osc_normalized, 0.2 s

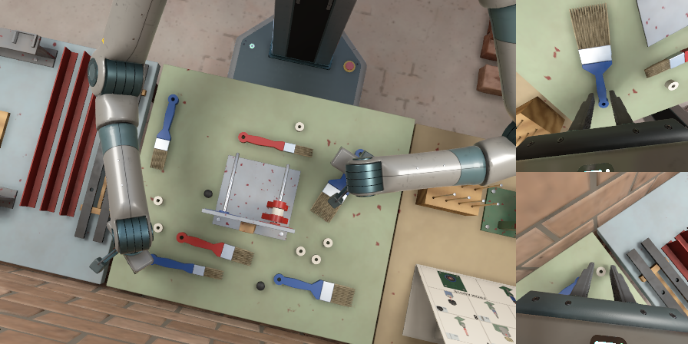R 750 -332 36, 27 -26 -93, -71 -71 0, 38. L 401 194 34, -24 9 -97, -36 -93 0, 37. Base. Camera 594 -15 1166, -10 -3 -99, -22 98 -1

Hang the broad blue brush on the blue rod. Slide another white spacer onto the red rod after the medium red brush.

[0.002, 0.001, -0.047, 0.000, 0.000, 0.000, 0.40, -0.002, -0.002, -0.051, 0.000, 0.000, 0.000, 0.44, 0.000, 0.000, 0.000]
